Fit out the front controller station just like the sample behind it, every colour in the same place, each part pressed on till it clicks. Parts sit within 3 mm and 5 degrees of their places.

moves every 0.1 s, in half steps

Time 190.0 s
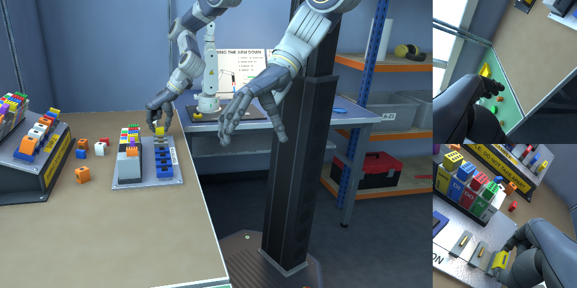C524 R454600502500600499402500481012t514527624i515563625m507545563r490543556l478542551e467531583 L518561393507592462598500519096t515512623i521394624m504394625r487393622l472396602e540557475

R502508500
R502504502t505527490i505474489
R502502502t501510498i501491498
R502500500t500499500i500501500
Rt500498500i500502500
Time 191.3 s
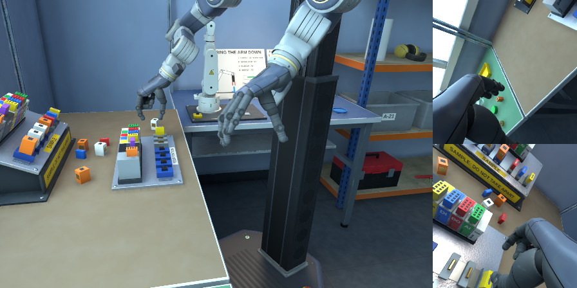C524 R446587497500600500401500487024t515519624i515574625m506543572r490541563l478539556e464534579 L518561393507592462598500519096t515512623i521394624m504394625r487393622l472396602e540557475

R415484444500520500500r500500502l501499502e464538429
R413492442500522502500m500500501r500500502l501499503e464532423
R411496442500522502500r500500502e460520421
R411500444500520502500e458508421
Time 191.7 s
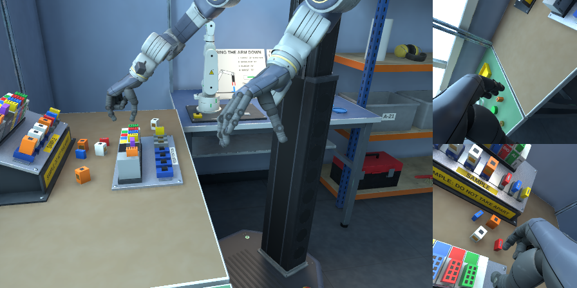C524 R429585486501600501400501501024t515519624i515574625m506543574r490541565l479539559e456540562 L518561392507592462598500519096t515512623i521394624m504394625r487393622l472396602e540556475

R411506444500520502500e458500423
R415514448498520504500e462494427
R423522452498520504500e471492431
R435530461498516504500e481494440
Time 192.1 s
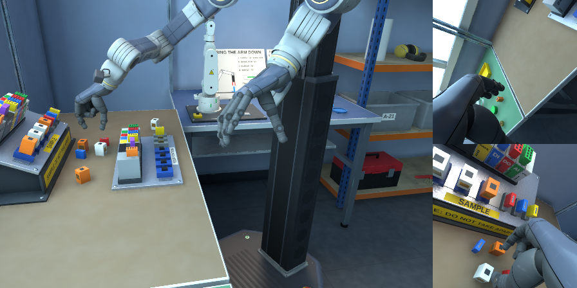C524 R408589473501600501402501519024t515519624i515574625m506543574r490541566l479539560e448539545 L518561392507592462598500519096t515512623i521394624m504394625r487393622l472396602e540557475

R451538471500510504500e489498454
R470546485500506504500e497504468
R486544494
R496526498498502502500
